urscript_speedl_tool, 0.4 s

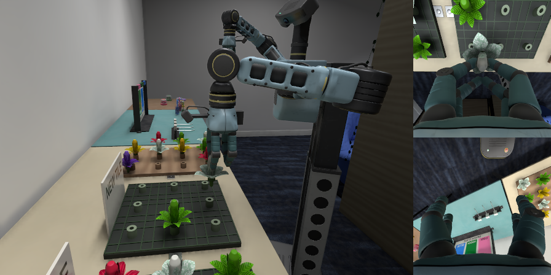R 115 -4 1292, 0 100 0, -29 0 -96, 112, tips 19 -66 131, 19 66 131, -19 66 131, -19 -66 131. L 36 223 514, 0 100 0, -14 0 99, 11, tips 19 14 130, 19 -13 131, -19 -6 128, -19 6 128. Base. Camera 388, 1 30 95, 100 -2 0

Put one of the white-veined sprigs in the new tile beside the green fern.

speedl(in_tool([-0.001, 0.001, 0.000, 0.00, 0.00, 0.00]), a=5) # right
rq_move(0) # right
set_thumb([0.000, 0.000, 0.000]) # right
set_index([0.000, 0.000, 0.000]) # right
set_middle([0.000, 0.000, 0.000]) # right
set_ring([0.000, 0.000, 0.000]) # right
speedl(in_tool([-0.005, -0.037, 0.137, 0.00, 0.00, 0.00]), a=5) # left
rq_move(255) # left
set_thumb([0.000, 0.000, 0.000]) # left
set_index([0.000, 0.000, 0.000]) # left
set_middle([0.000, 0.000, 0.000]) # left
set_ring([0.000, 0.000, 0.000]) # left
set_base([0.000, 0.000, 0.000])
